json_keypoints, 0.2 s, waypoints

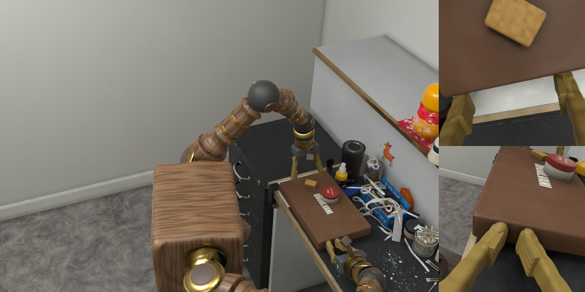R 431 -8 94, -20 92 -34, 98 21 0, 12. L 420 324 98, 12 -15 -98, -96 -25 -8, 88. Camera 21 -997 1286, 5 79 -62, 100 -8 -2
{"right": {"points": [455.2, -118.6, 134.7, 415.3, -11.9, 93.6, 447.0, -5.0, 93.5]}, "left": {"points": [406.4, 342.1, 216.1, 368.1, 310.6, 94.1, 472.6, 338.0, 102.4]}}

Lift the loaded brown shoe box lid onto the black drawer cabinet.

{"right": {"points": [448.1, -103.2, 135.9, 409.1, 3.7, 94.8, 440.7, 10.4, 94.7]}, "left": {"points": [403.1, 345.6, 216.0, 364.6, 312.0, 94.6, 469.2, 339.5, 102.3]}}
